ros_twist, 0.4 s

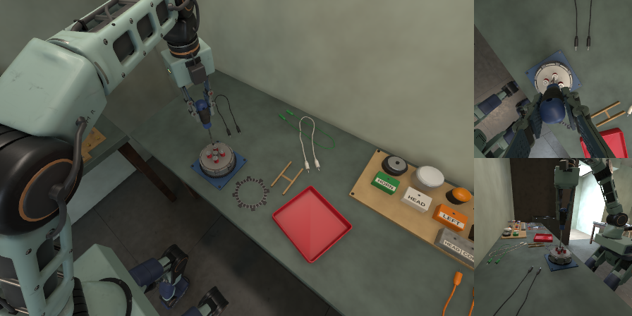R 549 133 261, -1 2 -100, 96 -27 -1, 31. Base. Camera 316 -253 689, 35 41 -84, 66 -75 -9

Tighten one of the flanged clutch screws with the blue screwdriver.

twist: {linear: {x: 0.005, y: -0.008, z: 0.001}, angular: {x: 0.03, y: -0.01, z: 2.23}}
gripper: {position: 0.023}
cmd_vel: {linear: {x: 0.000, y: 0.000}, angular: {z: 0.000}}
